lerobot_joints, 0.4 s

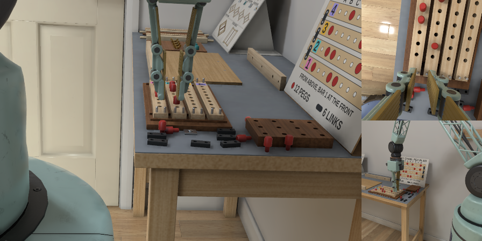R joints 21 37 118 0 24 -20, 656 -240 79, 1 0 -100, -1 -100 0, 24. Torso joints 105. Camera -285 -147 327, 94 -12 -32, -10 -99 6
{"j1.pos": 20.9, "j2.pos": 37.0, "j3.pos": 117.9, "j4.pos": -0.1, "j5.pos": 24.5, "j6.pos": -20.5, "grip.pos": 13, "t1.pos": 104.6}

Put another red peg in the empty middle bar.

{"j1.pos": 21.3, "j2.pos": 34.8, "j3.pos": 124.8, "j4.pos": -0.1, "j5.pos": 20.5, "j6.pos": -20.8, "grip.pos": 13, "t1.pos": 104.6}
